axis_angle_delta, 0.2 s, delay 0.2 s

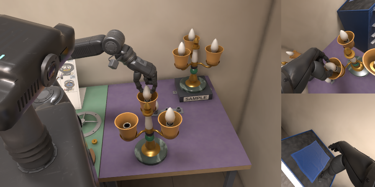R 338 -518 510, 0 0 -100, 100 0 0, 96, tips 15 -12 123, 21 106 124, 4 106 125, -13 107 122, -28 104 102. L 331 352 264, 0 0 -100, -87 50 0, 13, tips 12 -26 124, 17 -65 125, 7 -44 71, -10 -41 65, -21 -41 58. Base. Camera 91 -308 811, 24 74 -62, 93 -37 -8

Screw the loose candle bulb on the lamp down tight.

right position: 0.0 0.0 0.0
left position: 0.0 0.0 -0.1; rotation: 0.23 0.97 -0.04 0.1; gripper: 0.0; thumb: -0.7 -1.4 -0.2; index: 0.8 1.3 -0.3; middle: 0.0 0.0 0.0; ring: 0.0 0.0 0.0; little: -0.1 0.0 -0.1
base: 0.0 0.0 0.0
